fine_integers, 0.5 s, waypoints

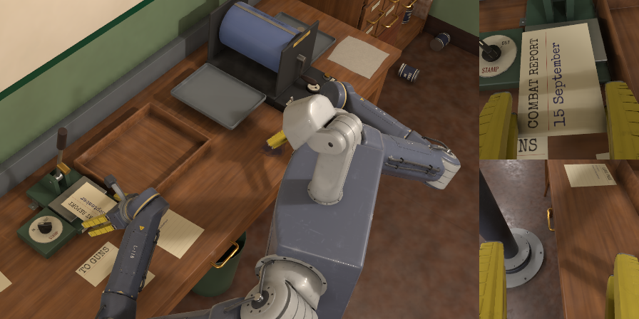R 145 -454 120, 40 68 -62, 86 -50 0, 110. L 581 -130 71, 67 -23 -71, -34 -94 -1, 97. Camera 35 811 1537, 13 -65 -75, -96 -28 8
14468,-45385,11977,-21581,-12375,-10516,11020,58142,-12992,7106,27499,-4809,11425,9721

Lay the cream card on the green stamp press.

14465,-45397,11974,-21577,-12371,-10524,11020,59907,-13793,6359,27535,-4803,11327,9541
